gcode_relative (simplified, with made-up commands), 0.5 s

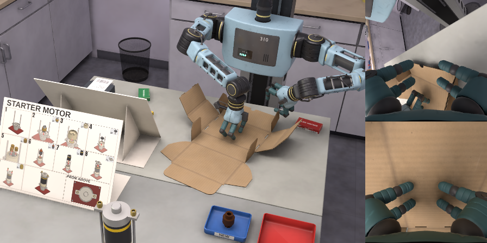R 491 51 -1, 0 0 -100, -99 14 0, 39, tips 19 -28 112, 19 28 112, -19 27 112, -19 -28 112. L 320 154 87, -40 -62 -67, 9 71 -70, 40, tips 19 28 112, 19 -28 112, -19 -28 112, -19 28 112. Base. Camera 2009 495 1124, -76 -33 -56, -42 91 3

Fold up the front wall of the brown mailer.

T1 G91 G1 X0.0 Y0.0 Z0.0 A0.0 B0.0 C0.0 S42.0
T1 M100 (index) 0.0 1.1 1.1
T1 M100 (middle) 0.0 1.8 1.0
T1 M100 (ring) 0.0 -1.6 1.5
T2 G91 G1 X66.7 Y-11.7 Z1.9 A-0.8 B-3.8 C3.8 S40.8
